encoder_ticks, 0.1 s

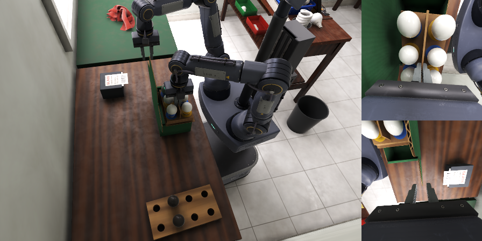R joints -11 12 4 78 -20 95 -66, 434 -226 240, -1 0 -100, 99 -17 -1, 25. L joints -43 21 -6 90 -15 82 -59, 387 33 182, 1 1 -100, -99 16 -1, 3. Torso joints 353. Camera 636 579 944, -25 -50 -83, -92 38 5
1924,2190,2095,2935,1818,3128,1299,25,1559,2286,1978,3070,1883,2980,1382,3,353

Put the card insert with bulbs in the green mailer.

1924,2190,2095,2935,1818,3128,1299,25,1538,2326,1993,3043,1891,2974,1418,0,353
